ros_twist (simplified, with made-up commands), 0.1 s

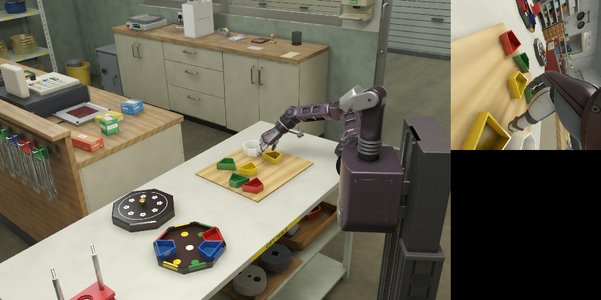R 379 -575 89, 34 -26 -91, 68 73 4, 49, tips 12 -3 105, 12 82 105, 5 36 62, -8 34 56, -18 33 50. Base. Camera 272 1191 1013, 14 -88 -46, -99 -13 -5

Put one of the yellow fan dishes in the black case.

twist: {linear: {x: -0.006, y: 0.004, z: 0.006}, angular: {x: 0.00, y: -0.02, z: 0.00}}
gripper: {position: 0.049}
thumb: {thumb_x: 0.000, thumb_y: 0.000, thumb_z: 0.000}
index: {index_x: 0.000, index_y: 0.000, index_z: 0.000}
middle: {middle_x: 0.000, middle_y: 0.000, middle_z: 0.000}
ring: {ring_x: 0.000, ring_y: 0.000, ring_z: 0.000}
little: {little_x: 0.000, little_y: 0.000, little_z: 0.000}
cmd_vel: {linear: {x: -0.060, y: -0.133}, angular: {z: -0.20}}
